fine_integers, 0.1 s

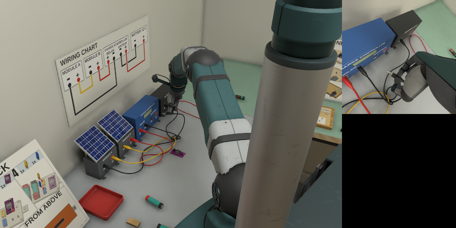R 638 -359 90, -12 41 -90, 49 -77 -42, 0, tips 18 35 106, 19 54 108, 6 45 63. Base. Camera -156 405 811, 60 -58 -54, -70 -72 0
63791,-35905,8960,-26004,-7200,109,0,1817,3549,10595,1873,5436,10810,624,4466,6288,0,0,0

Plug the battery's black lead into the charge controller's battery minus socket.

65471,-35143,6056,-26719,-4508,-2024,0,2007,5172,9645,2273,3836,9610,623,4469,6282,-2,0,0
